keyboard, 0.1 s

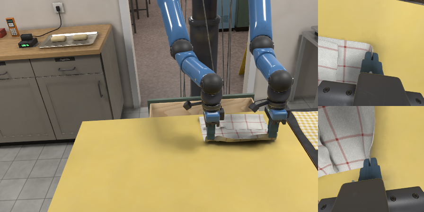R 149 704 865, 0 100 -3, -3 -3 -100, 3. L 380 705 857, 0 100 -3, -3 -3 -100, 2. Base. Camera 1547, -4 54 84, 100 7 0

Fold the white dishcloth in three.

R> a1 r6 w6 k1 x1 L> r5 w6 k2 x1
